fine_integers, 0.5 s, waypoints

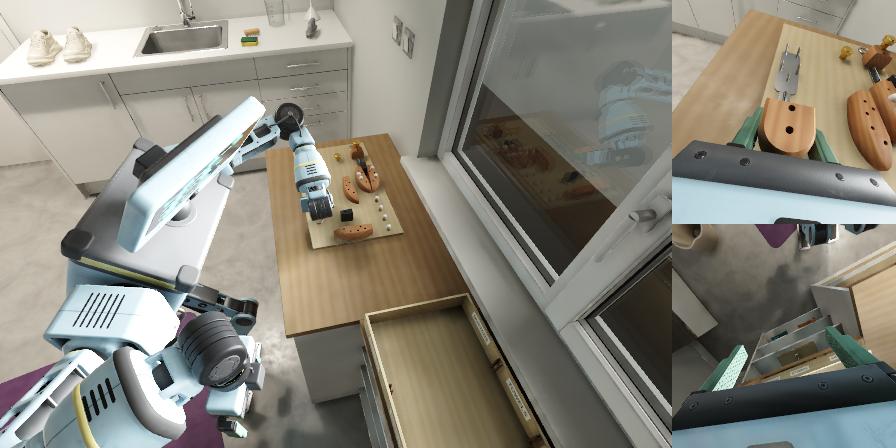R 362 -353 295, 0 0 -100, 0 100 0, 110. L 400 402 53, -20 81 -56, 97 25 1, 54. Base. Camera 544 -526 945, -5 67 -74, 100 4 -2
36218,-35319,29467,12,31388,-12,11000,39954,40207,5276,-13851,-17904,-7449,5356,0,0,0

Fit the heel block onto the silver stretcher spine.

36214,-35314,29465,16,31390,-10,11000,39956,40201,3861,-13860,-17907,-7447,4100,-1,0,-1
